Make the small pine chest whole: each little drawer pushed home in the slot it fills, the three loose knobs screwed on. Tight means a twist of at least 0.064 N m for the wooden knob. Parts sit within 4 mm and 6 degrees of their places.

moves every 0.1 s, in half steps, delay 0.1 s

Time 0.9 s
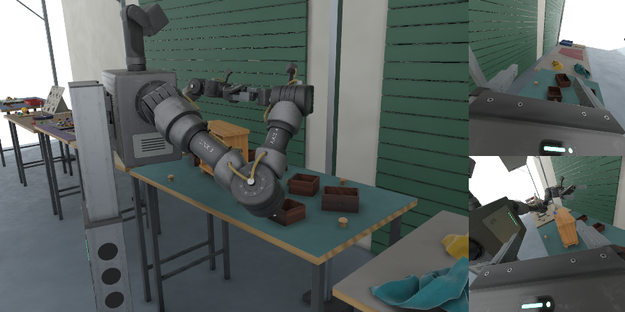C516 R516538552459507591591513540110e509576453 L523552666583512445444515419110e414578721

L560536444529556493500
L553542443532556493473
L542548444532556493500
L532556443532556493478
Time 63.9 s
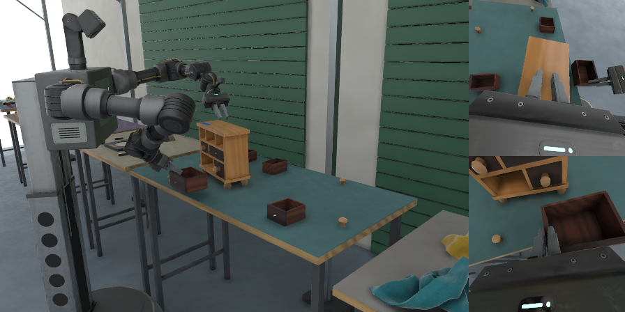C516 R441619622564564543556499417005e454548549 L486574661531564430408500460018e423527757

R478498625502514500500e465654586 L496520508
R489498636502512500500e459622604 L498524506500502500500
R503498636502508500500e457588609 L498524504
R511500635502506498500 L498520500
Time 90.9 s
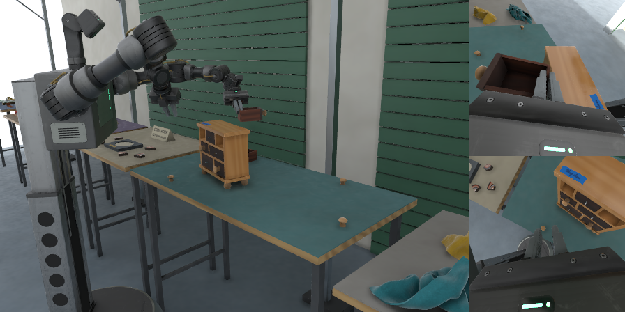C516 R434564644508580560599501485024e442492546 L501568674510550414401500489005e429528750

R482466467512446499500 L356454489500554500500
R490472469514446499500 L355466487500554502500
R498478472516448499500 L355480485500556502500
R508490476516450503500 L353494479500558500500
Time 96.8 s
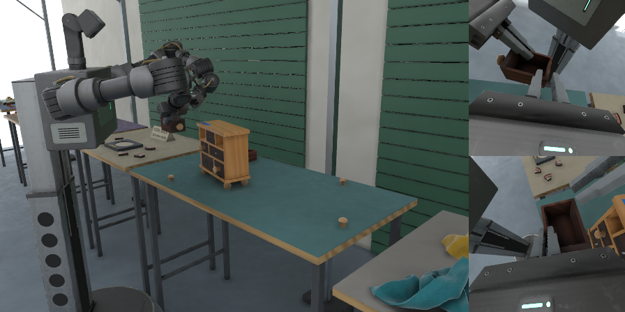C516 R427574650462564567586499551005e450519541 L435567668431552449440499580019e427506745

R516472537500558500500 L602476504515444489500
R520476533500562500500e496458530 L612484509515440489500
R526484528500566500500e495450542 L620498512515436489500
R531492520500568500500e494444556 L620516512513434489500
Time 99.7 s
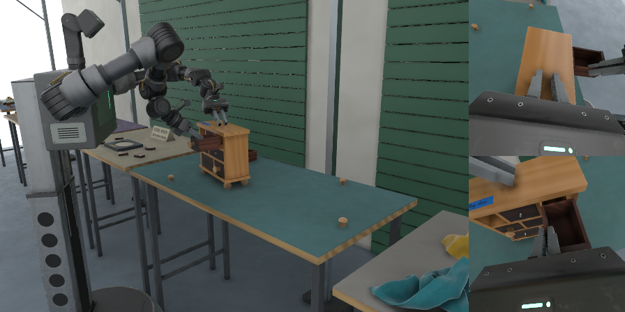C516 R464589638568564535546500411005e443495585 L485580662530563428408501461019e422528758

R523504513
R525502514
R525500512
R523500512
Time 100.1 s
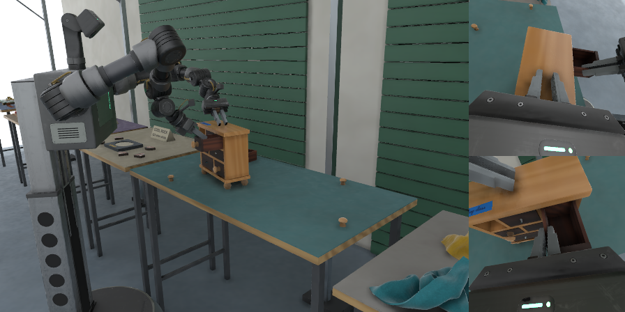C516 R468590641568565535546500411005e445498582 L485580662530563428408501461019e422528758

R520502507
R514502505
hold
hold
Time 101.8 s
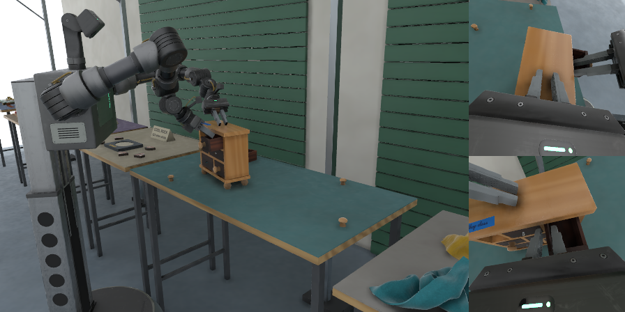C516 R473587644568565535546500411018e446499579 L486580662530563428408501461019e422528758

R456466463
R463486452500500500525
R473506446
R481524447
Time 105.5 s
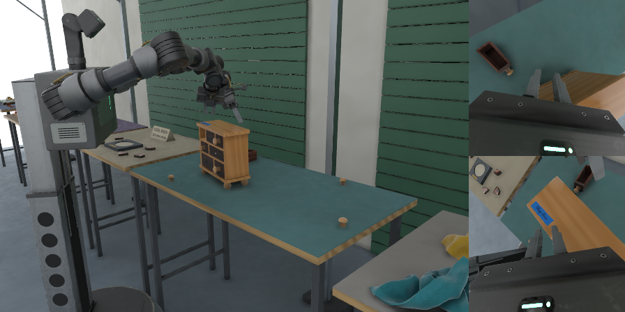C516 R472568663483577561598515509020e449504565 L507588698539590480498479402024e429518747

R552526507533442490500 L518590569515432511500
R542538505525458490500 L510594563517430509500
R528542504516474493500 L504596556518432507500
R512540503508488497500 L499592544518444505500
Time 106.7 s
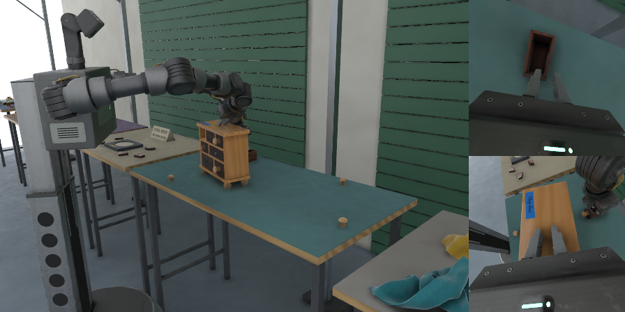C516 R484580665458563565584500554020e453523579 L511624720527592527572500430024e442539726

hold
L504502500
L506504502
L506504500
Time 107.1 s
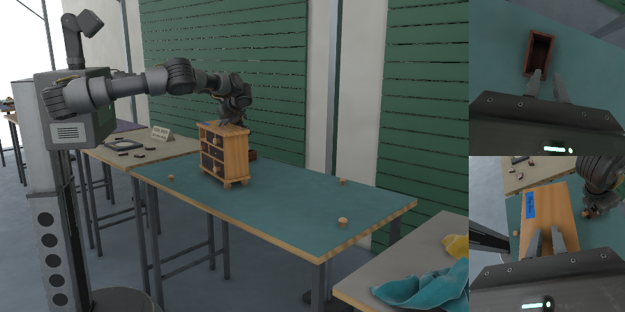C516 R484580665458563565584500554020e453523579 L511624720527592527572499430024e442539726

L506502500
hold
hold
hold
L504514504500500502500
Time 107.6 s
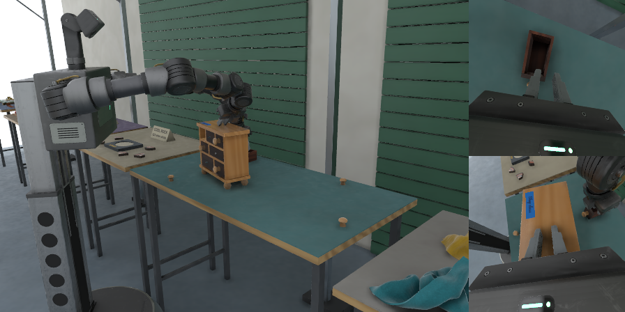C516 R484580665458563565584500554020e453523579 L511624720527592527572500430024e442539725

L505528508
L509542511
L513546513
L513542513
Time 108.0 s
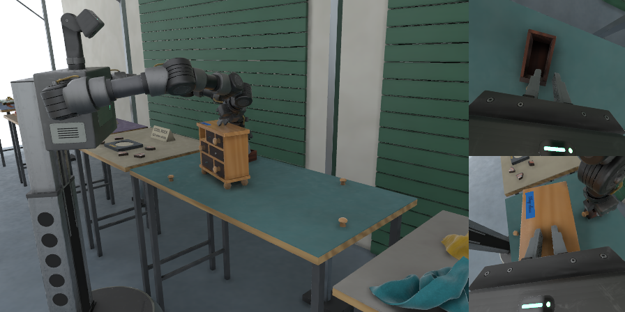C516 R484580665458563565584500554020e453523579 L512630722526593527572500430024e442542724

L511534511
L508520506
L504510502
hold
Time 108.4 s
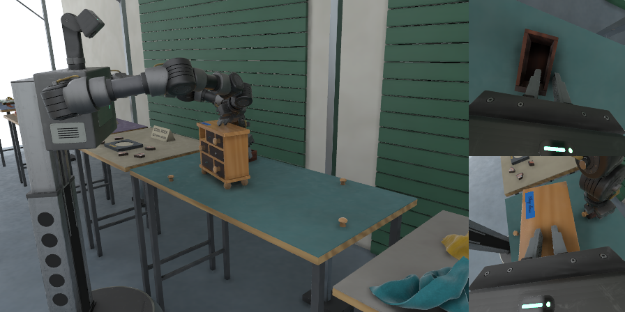C516 R484580665458563565584500554020e453523579 L514635723526593527572500430024e443547721

L504502500500500502476
hold
hold
hold
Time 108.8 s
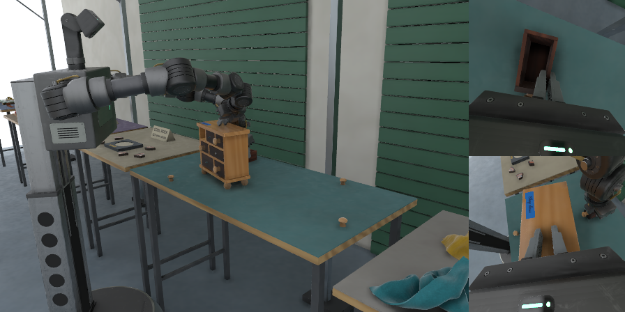C516 R484580665458563565584500554020e453523579 L514635723525593527572501430005e443547720

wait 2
L502486500
L498468502
L486452507500502500500
L463448512500504500500e480444565
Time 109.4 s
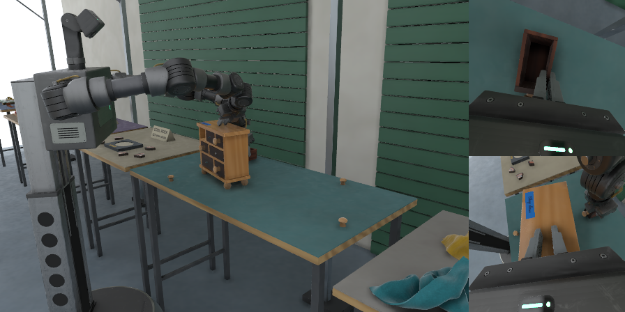C516 R484580665458563565584500554020e453523579 L514632723526593527572500430005e443545722

L430442522498506500500
L402440528
L386444533500504502500e437446608
L376450528500502502500e436436590
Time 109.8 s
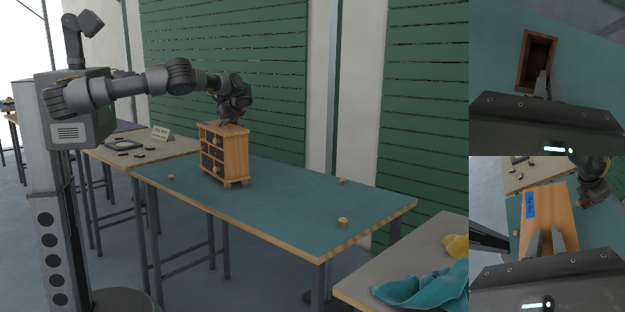C516 R484580665458563565584500554020e453523579 L501621727527593526569499428005e436534740

L368462520500498502500e439430570
L365472509e447442553
L362480491500496504500e458444533
L367484474e475452512
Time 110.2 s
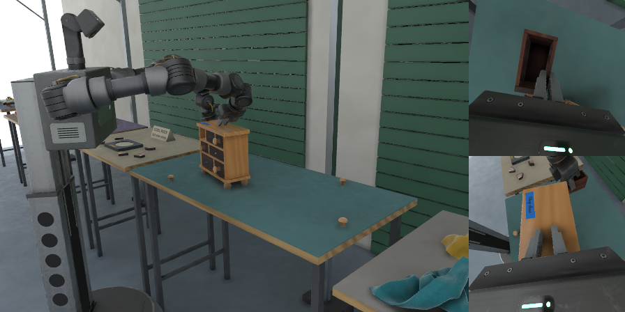C516 R484580665458563565584500554020e453523579 L475612731528593526569499428005e423521756

L379484444500502504500e504444474
L393482419500506504500e530444440
L418476397500510502500e553432391
L438472380500512502500e561426362
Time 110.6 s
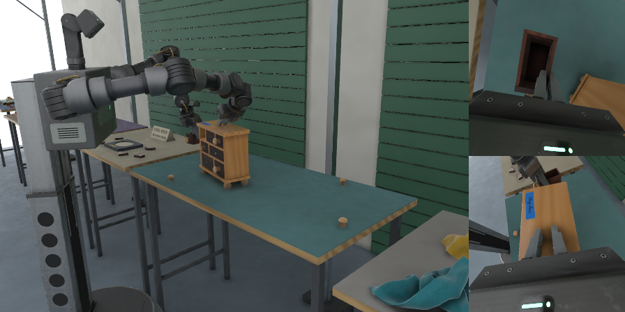C516 R483580665458563565584500554020e453523579 L450608721528593525569499427005e422510753

L460466369502516502500e558434345
L477466364500518504500e540444346
L493464363500518502500
L503464362500520502500
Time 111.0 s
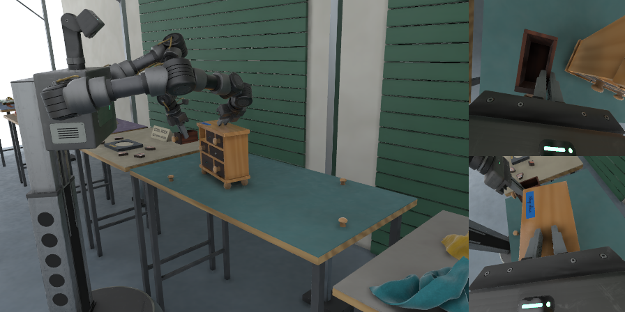C516 R484580665458563565584500554020e453523579 L440601696530593523561500421005e433497724

L513466365500520502500
L520468375498516502500
L524476403498512500500
L526484442498508500500e494488462
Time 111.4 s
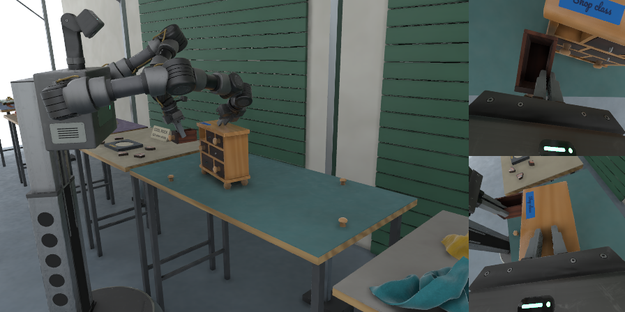C516 R484580665458563565584500554020e453523579 L441594669531593519550501413005e434490700

L531494478500506500500
L534498502
L523502510
hold
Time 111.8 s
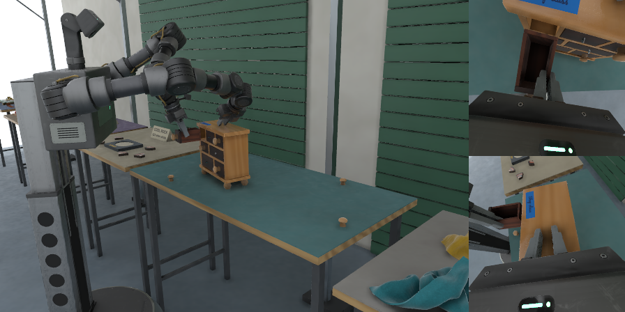C516 R484580665458563565584500554020e453523579 L447591662532593517546500411005e434489697

hold
hold
L506502502
L512504505
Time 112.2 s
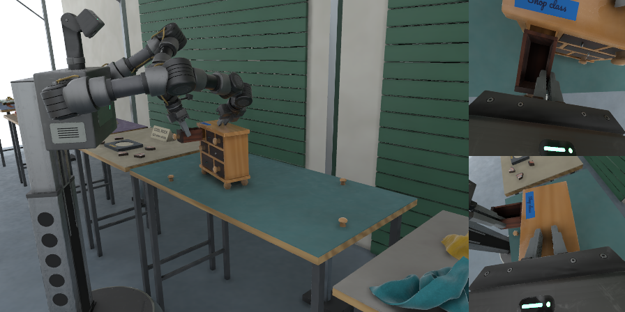C516 R484580665458563565584500554020e453523579 L448591662532593517546500411005e434489697

L515504509498500498500
L517504511
L519502511
L523502512
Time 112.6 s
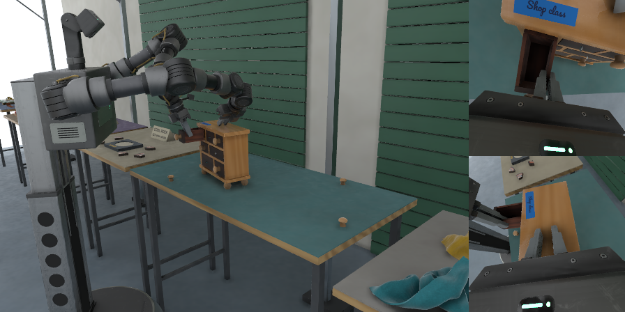C516 R484580665458563565584500554020e453523579 L450592664533593517546499411005e434490699

L523502512
L523502512
L518502507
hold
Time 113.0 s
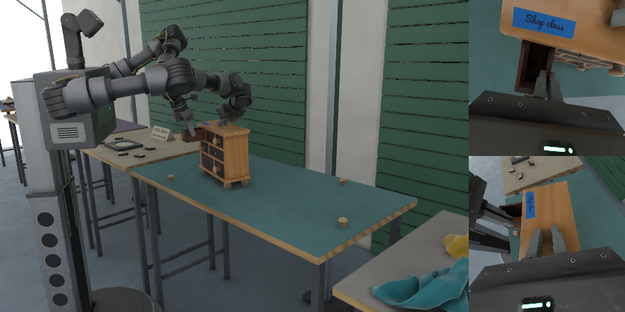C516 R483580665458563565584500554020e453523579 L453592666533593517546499411005e435491702

hold
hold
L512502505
L521502509
L533502516
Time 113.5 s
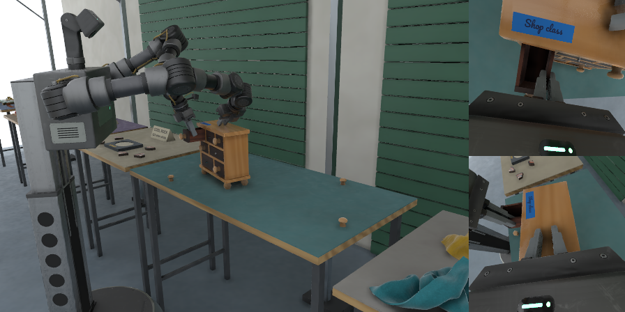C516 R483580665458563565584500554020e453523579 L454592666533593517546499411005e435491703

L539502519
L537502518
L529502514
L519502509
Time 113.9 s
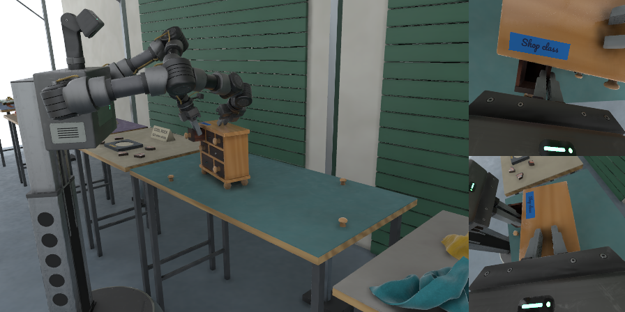C516 R483580665458563565584500554020e453523579 L460592669533593517546499411005e435493707

hold
hold
hold
L506502500500502500513
hold
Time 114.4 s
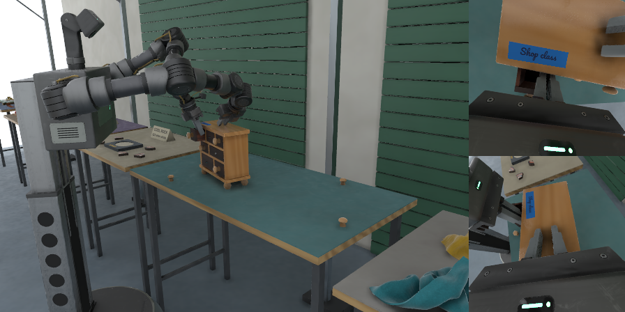C516 R483580665458563565584500554020e453523579 L462592670533593517546499411005e435493708

hold
hold
L500494500
L494480498
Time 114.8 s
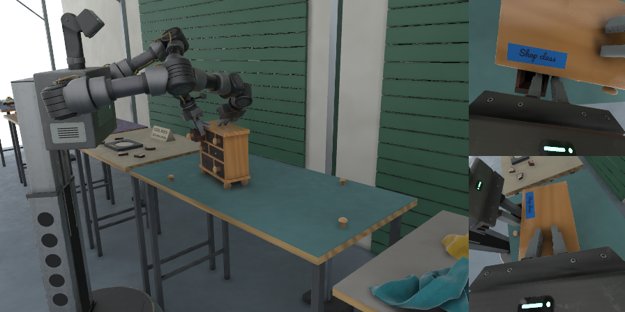C516 R484580665458563565584500554020e453523579 L462592670533593516546499411018e435493708

L488464493500498500500e480466493
L483452491e473456490
L473454490502498494508e469448478
L462470492507500488500e469446452
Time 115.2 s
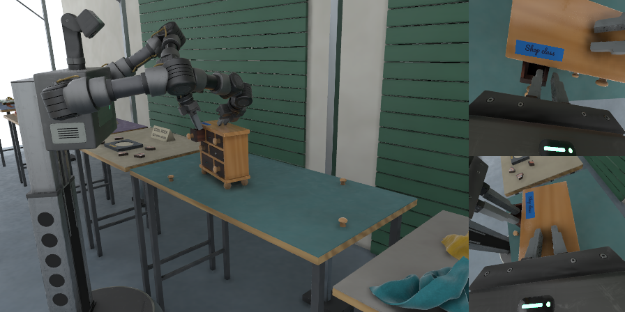C516 R484580665458563565584500554020e453523579 L459584669534593517546499411018e432487707

L452490495511500481517e473452422
L444502496513500477500e475462394
L450518499513500479503e481482387
L466536500509500487500e498510400
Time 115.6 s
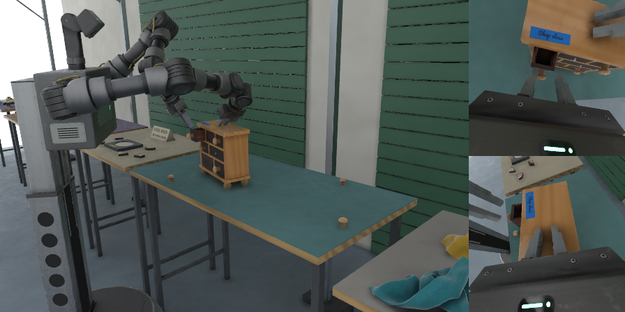C516 R484580665458563565584500554020e453523579 L448582668547585523546499411038e426478693

L488554503505500492500e519538429
L505564508e533556458
L521556513
L533536518
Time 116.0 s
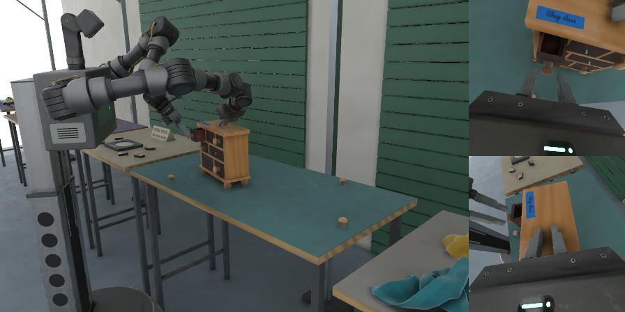C516 R484580665458563565584500554020e453523579 L445592668551582526546499411038e428484678

L543516521
L548508525
L550506525
L548506527
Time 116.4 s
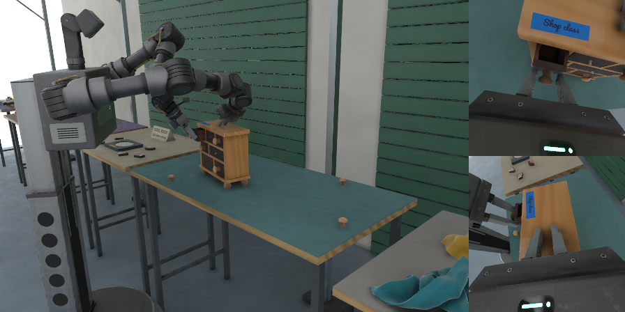C516 R483580665458563565584500554020e453523579 L453595672551582526546499411038e433489684

L543504523
L537504518
L527502512
hold
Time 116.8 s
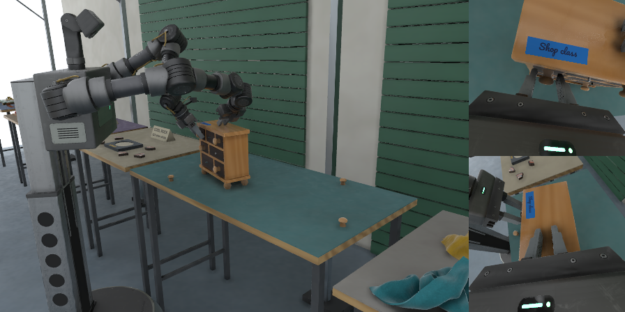C516 R483580665458563565584500554020e453523579 L460596676551582526546500411038e435491693

hold
hold
hold
R504512502 L496498498
R504506502 L481492491e488482467
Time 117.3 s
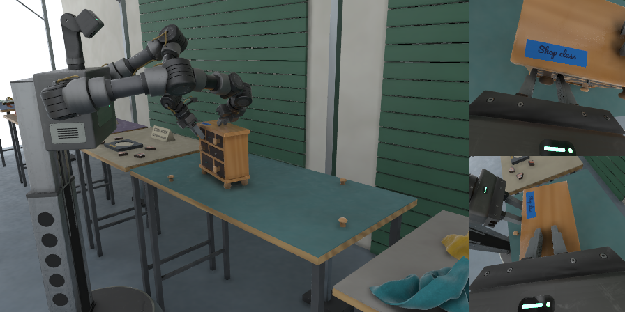C516 R484580665458563565584500554020e453523579 L460596676551582526546499411038e435491693

R502492502 L463486480e483474453
R498476500 L452476473e477470450
R498460500 L461460477
R498458500 L479450489
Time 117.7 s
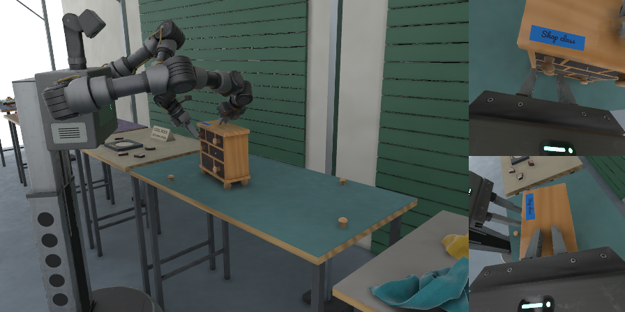C516 R484576665459564565584500554020e453520579 L452591671551582526546499411038e431485685

R500470502 L494450500
R500482502 L500462502
L502478502
hold
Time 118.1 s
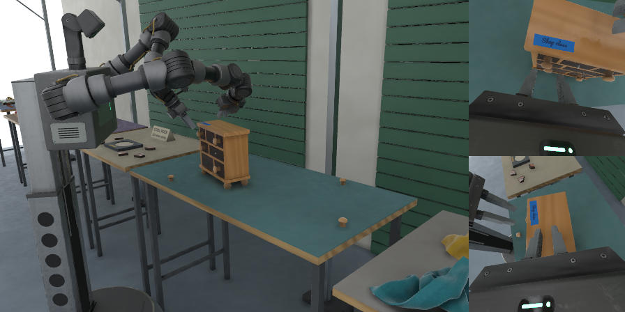C516 R484572666459564564584500554020e452517579 L452583672551582526546499411038e426479688

R500500498
hold
hold
hold
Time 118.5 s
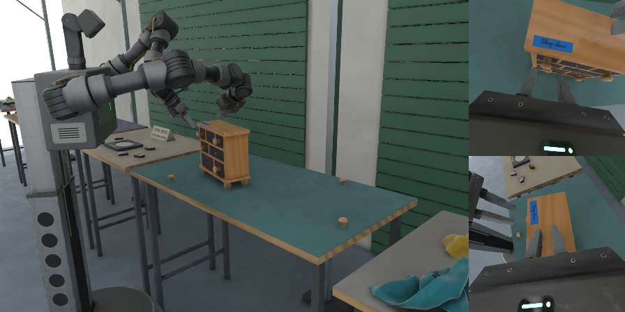C516 R484571665459564565584500554020e452517579 L452583671551582526546499411038e426478689

hold
R498500500 L498500498
hold
hold
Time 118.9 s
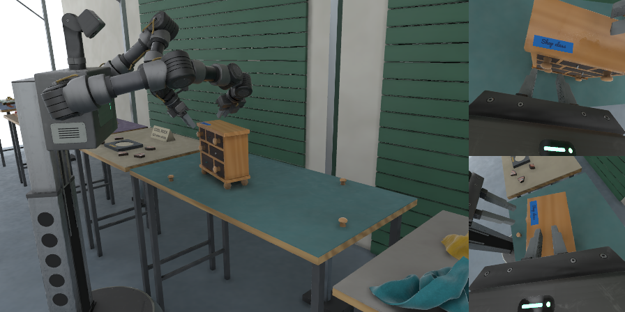C516 R484572665459564564584501554020e452517579 L451583671551582526546499411038e426478689

L498500502
hold
hold
B500500498
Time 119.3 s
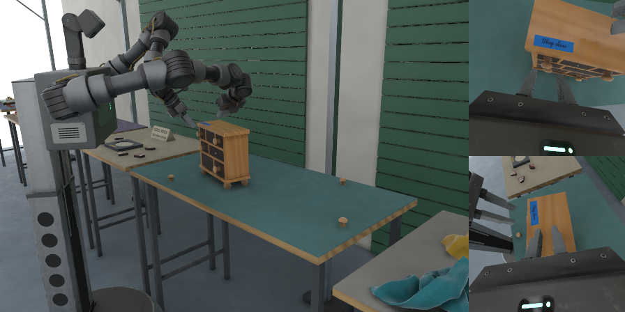C516 R484571665459564564584500554020e452517578 L451583671551582526546499411038e426478689

B500500491
B500500480
R500500496 L500500496 B500500470
B500500460
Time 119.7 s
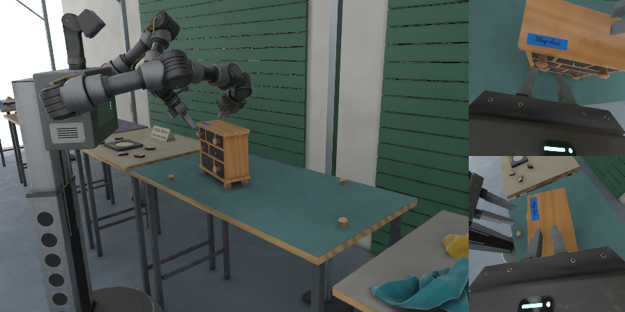C516 R485572660461564566586501550020e451517575 L453583667552582524543499410038e427478686

R500500494 B500500452
B500500444
L500498498 B500500437
R498500498 B500500432
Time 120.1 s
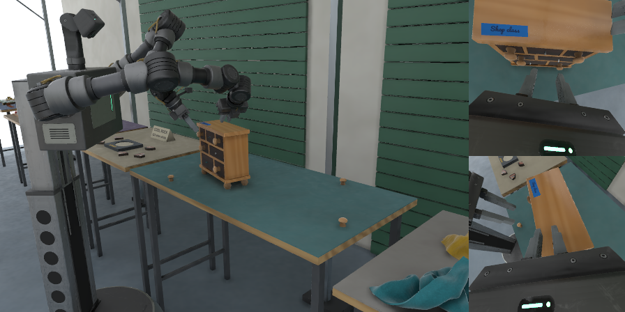C516 R488572637472564571593501536020e442517560 L457583649555582516528499404038e435478673

B500500427
B500500423
R499498498 B500500421
L497500499 B500500421
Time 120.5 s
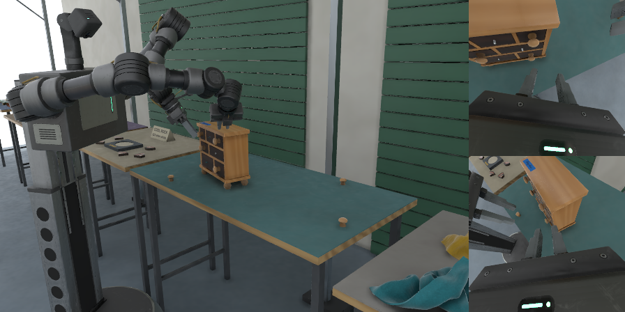C516 R486572603489564576599501514020e424517539 L459583621557582503506499400038e442478651

B500500420
B500500421
B500500426
B500500429
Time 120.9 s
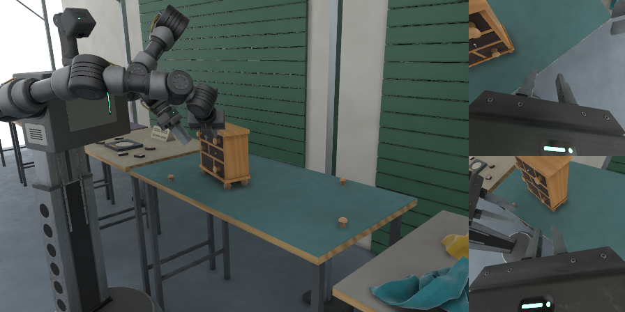C516 R475572568507564576600500491020e401517521 L454583593556582489482500402038e444478626

B500500435
B500500441
B500500449
R500500503 L501500501 B500500458
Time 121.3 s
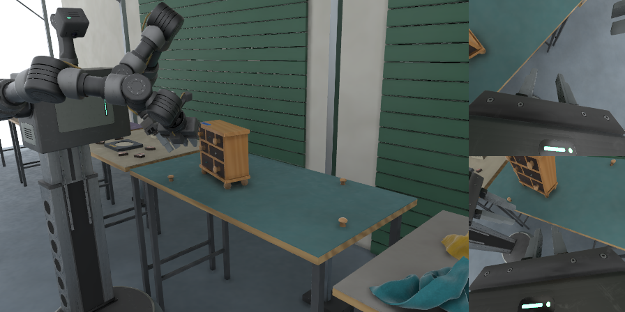C516 R461572543521564574596500472020e378517511 L445583572553582479464500407038e441478604

B500500466
R503500503 L503500503 B500500476
R503500503 B500500487
R503500505 L502500504 B501500496
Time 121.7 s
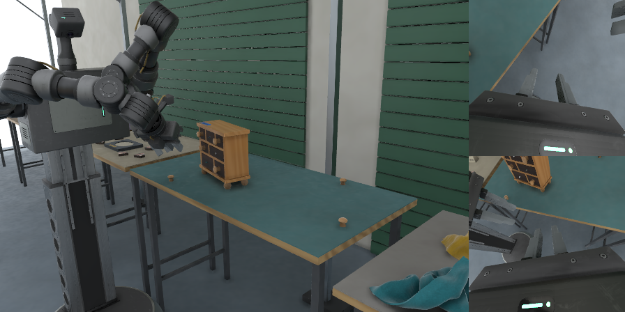C516 R453571532528564571593500463020e365517507 L439583562551582474455500411038e438478594

B505500500
B511500501
B518500501
B524500500
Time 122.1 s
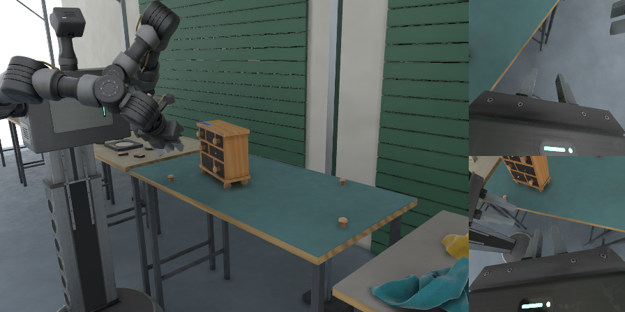C516 R455571531528564571593500463020e366517506 L441582561551582474455499411038e440478591

B530500500
B536500500
B542500500
B546500500
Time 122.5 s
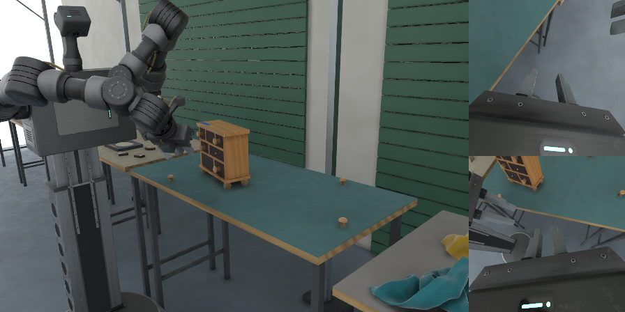C516 R464571520528564571593500463020e374517496 L450583549551582474455499411038e448478582

B552500500
B556500500
B560500500
B563500500
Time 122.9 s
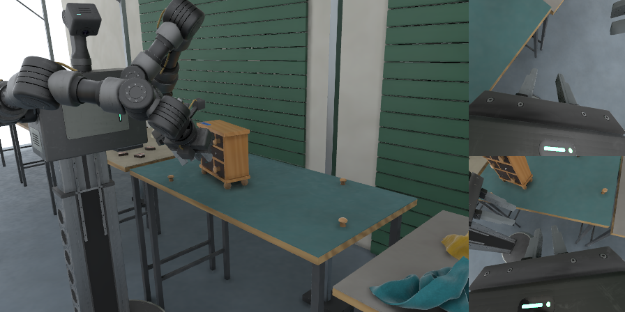C516 R479571502528564571593500463020e388517479 L465583531551582474455499411038e462478565

R501502498 B565500500
B568500499
B568500499
B570500500
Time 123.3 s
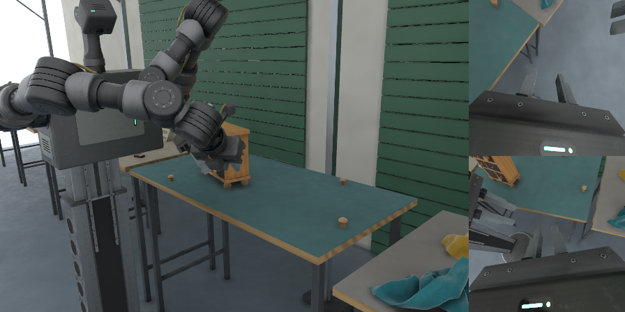C516 R497572479528564571593500463020e406517457 L483583509551582474455499411038e480478543

B571500500
B570500500
B568500500
B567500500
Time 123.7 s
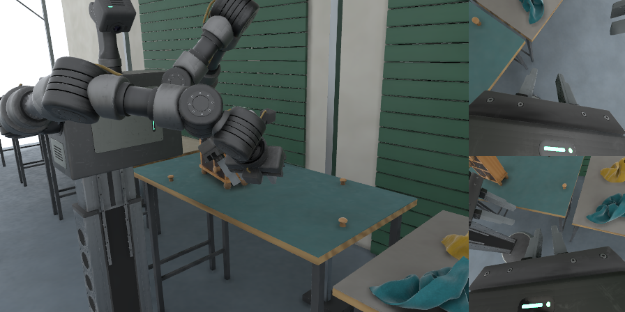C516 R516572455528564571593501463020e425517433 L502583485551582474455499411038e499478519

B564500500
B562500500
B559500500
B554500500
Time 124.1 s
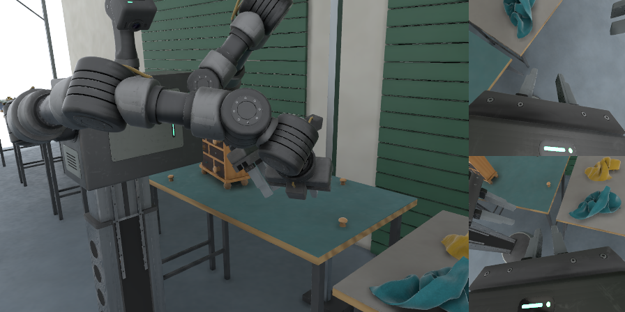C516 R534572434528564571593500463020e443517411 L520583463551582474455499411038e517478497

B550500500
B545500499
B540500499
B534500500
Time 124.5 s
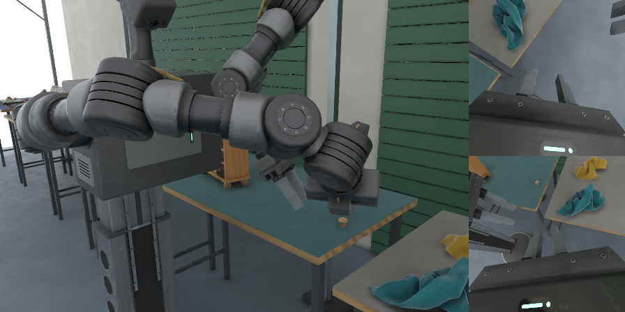C516 R547572417528564571593501462020e457517394 L534583447551582474455499411038e531478480

B529500500
B522500500
B515500500
B509500500
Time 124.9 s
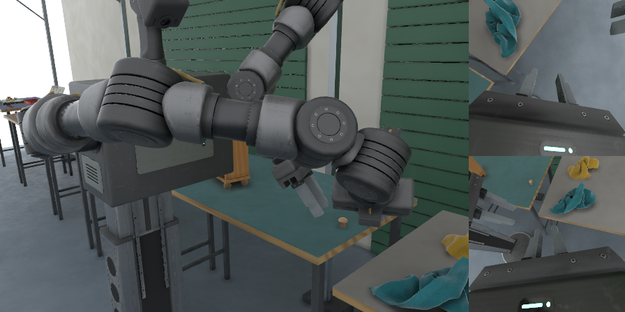C516 R555572408528564571593501462020e465517384 L541583438551582474455500411038e540478469

B504500502
B500500509
B499500522
L502500504 B500500536
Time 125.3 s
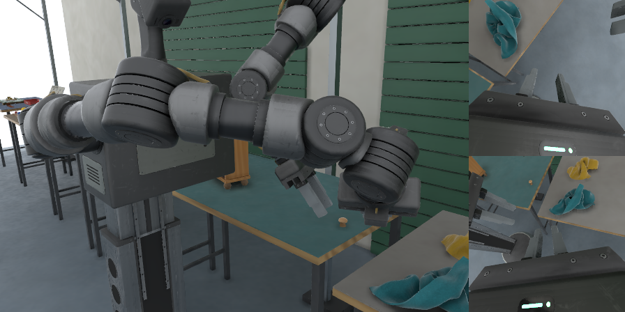C516 R557572409527564572593500464020e468517382 L542583438551582475456500410038e541478469

R505500504 L505500504 B500500549
R506502505 B500500559
L503500503 B500500566
R501498504 B500500570
